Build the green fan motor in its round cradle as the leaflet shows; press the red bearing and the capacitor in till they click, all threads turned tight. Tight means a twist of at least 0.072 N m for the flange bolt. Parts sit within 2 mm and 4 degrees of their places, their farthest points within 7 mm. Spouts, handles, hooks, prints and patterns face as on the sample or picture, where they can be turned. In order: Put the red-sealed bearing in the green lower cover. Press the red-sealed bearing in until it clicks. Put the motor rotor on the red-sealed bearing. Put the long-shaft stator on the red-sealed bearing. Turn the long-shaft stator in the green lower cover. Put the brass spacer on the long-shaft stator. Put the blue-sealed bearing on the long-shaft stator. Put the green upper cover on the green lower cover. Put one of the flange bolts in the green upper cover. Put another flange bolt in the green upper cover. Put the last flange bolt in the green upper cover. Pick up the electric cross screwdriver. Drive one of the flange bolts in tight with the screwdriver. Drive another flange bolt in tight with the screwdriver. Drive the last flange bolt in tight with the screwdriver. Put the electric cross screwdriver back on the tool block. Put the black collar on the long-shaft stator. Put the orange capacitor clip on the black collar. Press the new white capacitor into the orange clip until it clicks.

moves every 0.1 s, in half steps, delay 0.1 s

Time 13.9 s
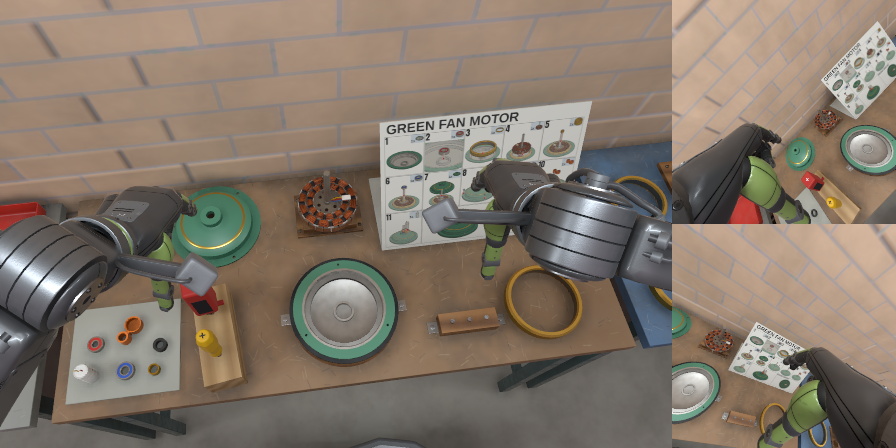C563 R544633321499600500508500600096t515488623i524605624m506606625r490540567l479539559e616604278 L454631310501600500491500400072t515512623i516395624m506456575r490460567l479461559e410620233

hold
hold
B501499503
B504495515
B509490533
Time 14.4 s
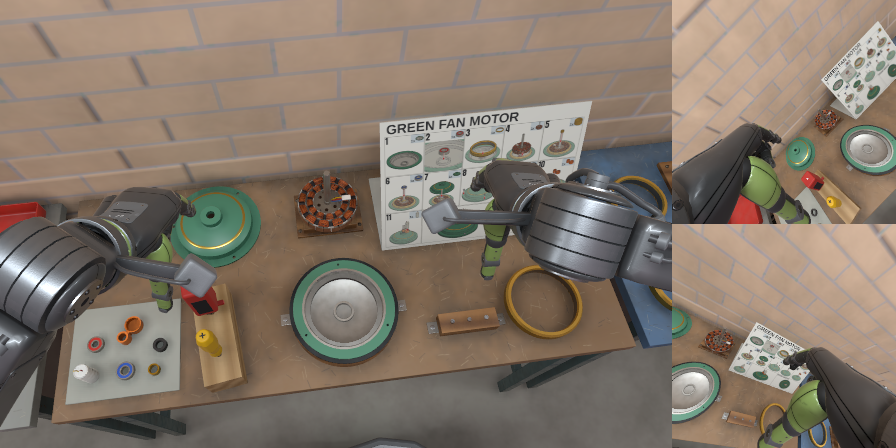C563 R544633321499600500508500600096t515488623i524605624m506606625r490540567l479539559e616604278 L453631310501600500491500400072t515512623i516395624m506456575r490460567l479461559e411620233

B513485549
B515483556
B515483555
B513486545
R497498497 B508491530
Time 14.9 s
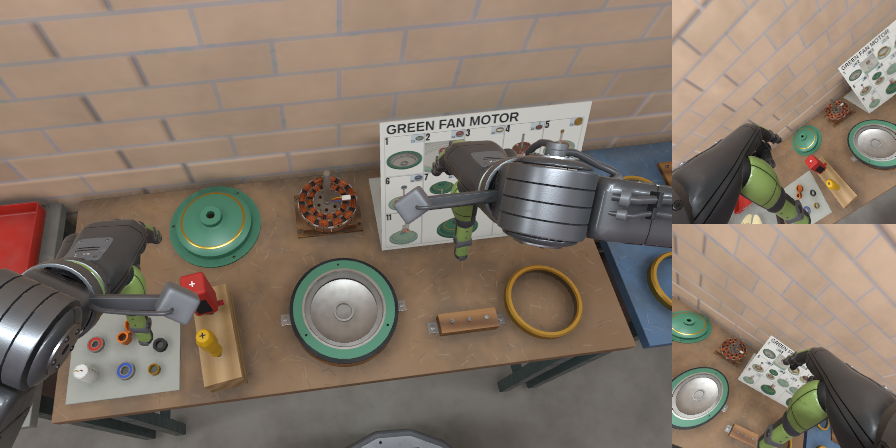C563 R533633327499600500489500599096t515488623i524605624m506606625r490540567l479539559e612604297 L447630300501600500510500400072t515512623i516395624m506456575r490460567l479461559e417620217

hold
hold
hold
hold
hold
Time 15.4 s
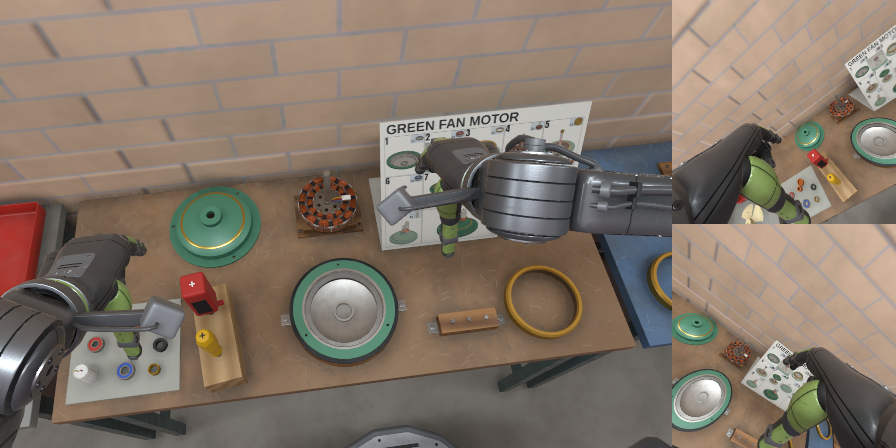C563 R530633327500600500486500599096t515488623i524605624m506606625r490540567l479539559e609603302 L444631297501600500513500401072t515512623i516395624m506456575r490460567l479461559e419620213

hold
hold
hold
hold
L491508500500496500500t500492502i500507502
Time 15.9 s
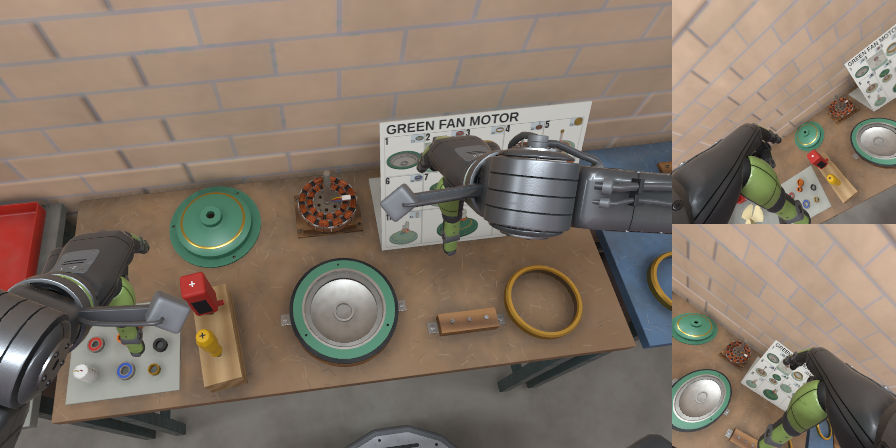C563 R530633328499600500486500599096t515488623i524605624m506606625r490540567l479539559e610604303 L445631298501600500513500401072t515512623i516395624m506456575r490460567l479461559e419620213

L480522503500492500500t500488501i500511501
L465548507500488500500t500489501i500512501
L450572510502484501500t500489500i500512500
L443586511502482501500t500489500i500512500
L441590510502480501500t500488500i500512500
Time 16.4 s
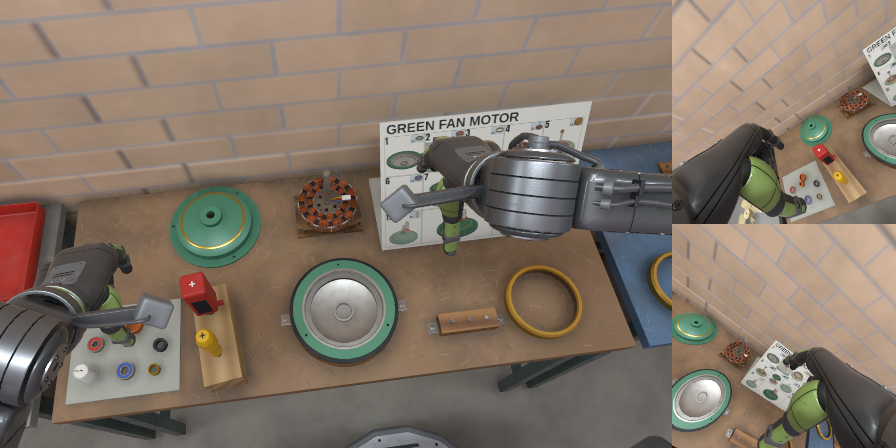C563 R530633328499600500486500599096t515488623i524605624m506606625r490540567l479539559e609604303 L435643299501600501523500403049t515498625i516411625m506456575r490460567l479461559e415630214

L445590510499480502500t500489500i500511500
R505498498 L447592511499480502500t500490500i500505500e500648547
L445592510499478502500t500497500i500504500e514636534
L444594507499478502500t500498500e522614514
L443592506499478502500t500499500i500504500e525590495
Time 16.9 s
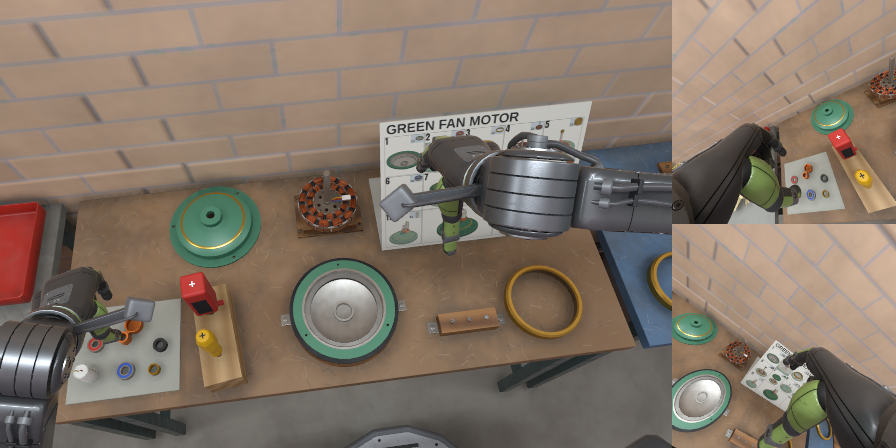C563 R530633328499600500486500599096t515488623i524605624m506606625r490540567l479539559e610604303 L419669303501600501541500409030t515484625i516423625m506456575r490460567l479461559e413667224

L441592505501480503500t501486497i501515497m500500497r500500497l500499498
L440592507501480503500t500495499i500506499m500500499r500500499l500499500
L443594509499480502500t499501500i499496500l500500501
L443594509499480502500m500500502r500500501
L443592509501480503500i499494501m500500501
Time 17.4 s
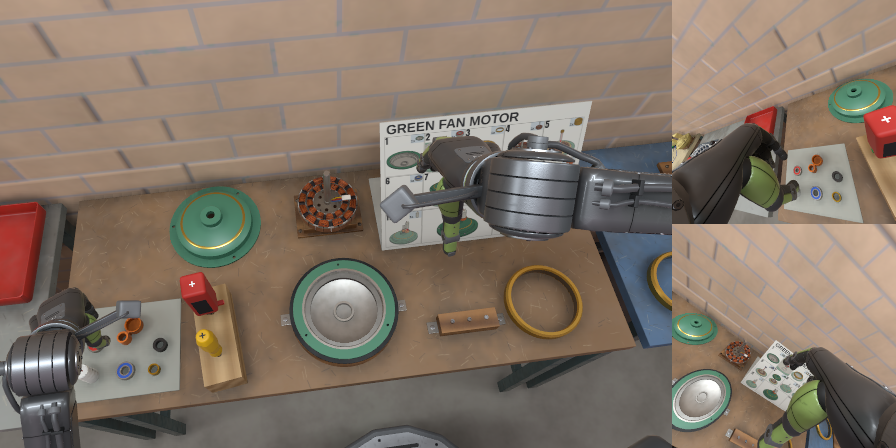C563 R530633328499600500486500599096t515488623i524605624m506606625r490540567l479539559e610604303 L403695306500600501557501418023t515479624i516428625m506456573r490460566l479461559e420687222

L443592509501480503500t500502500
L443592509501480503500
L445594510499480502500
L445594510502480501500
L450586510502482501500
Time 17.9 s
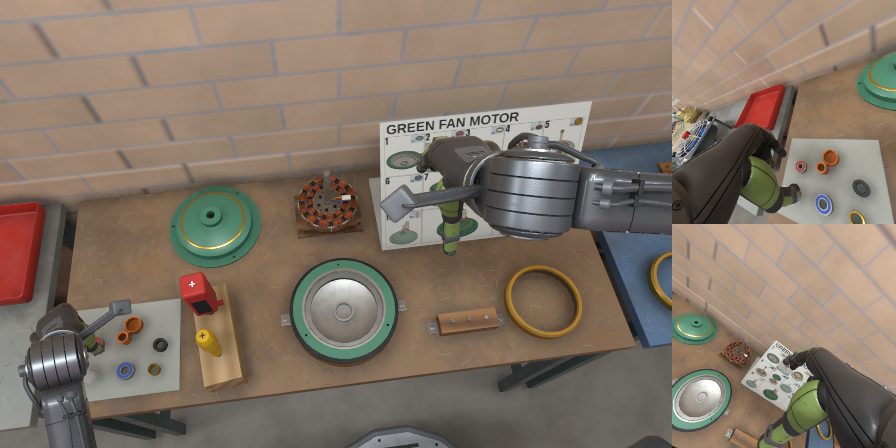C563 R530633328499600500486500599096t515488623i524605624m506606625r490540567l479539559e610604303 L387721309499600501571501430027t515482624i515424625m506456574r490460566l479461560e426696221

L458576507501484503500
L470558505501488503500
L483540502502492501500
L493524501
L498514499
